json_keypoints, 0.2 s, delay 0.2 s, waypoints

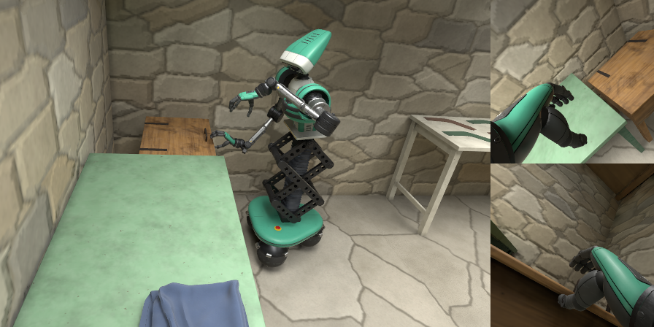R 512 -134 757, 94 1 -33, 33 -1 94, 59, tips 16 7 124, 21 82 126, 4 81 125, -12 81 122, -28 84 109. L 441 236 1105, 21 -5 -98, -94 25 -22, 74, tips 15 -2 124, 21 -91 125, 4 -91 125, -13 -93 121, -27 -90 109. Base. Camera 813 1967 1750, -21 -86 -47, -98 18 11
{"right": {"points": [398.4, -135.5, 797.2, 498.4, -133.6, 720.1, 524.7, -134.3, 794.6], "thumb": [15.8, 7.3, 124.2], "index": [21.0, 81.6, 125.5], "middle": [4.1, 81.0, 125.1], "ring": [-12.4, 81.4, 121.9], "little": [-27.7, 84.0, 109.5]}, "left": {"points": [415.9, 242.3, 1222.2, 396.5, 247.6, 1094.8, 485.7, 224.3, 1115.3], "thumb": [14.8, -1.9, 124.5], "index": [20.9, -91.4, 125.4], "middle": [4.3, -91.3, 125.5], "ring": [-12.7, -92.5, 121.4], "little": [-27.3, -90.3, 108.8]}, "base": [0.0, 0.0, 0.000]}

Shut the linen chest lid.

{"right": {"points": [399.4, -135.7, 799.4, 503.0, -134.6, 732.4, 522.2, -134.8, 786.8], "thumb": [15.2, 25.5, 122.4], "index": [21.0, 81.7, 125.5], "ring": [-12.3, 81.6, 121.9]}, "left": {"points": [414.8, 242.4, 1221.9, 395.2, 247.7, 1094.6, 484.3, 224.4, 1114.9], "thumb": [14.9, -2.2, 124.4], "index": [20.9, -91.2, 125.4], "middle": [4.3, -91.1, 125.4], "ring": [-12.9, -92.7, 121.1], "little": [-28.0, -93.5, 107.4]}, "base": [1.0, 0.0, 0.000]}
